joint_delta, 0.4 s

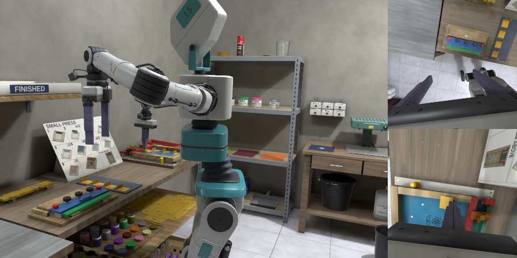R joints 55 81 -65 97 -97 80 -55, 408 -489 870, 3 -1 -100, 94 -35 3, 0. L joints 112 70 -90 114 -74 105 -134, 379 330 1079, 0 0 -100, 0 -100 0, 128. Torso joints 382. Base. Camera -7 1341 1275, 7 -99 -15, -100 -7 3

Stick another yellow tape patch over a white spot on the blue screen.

R506480520274528518283500 B500500500
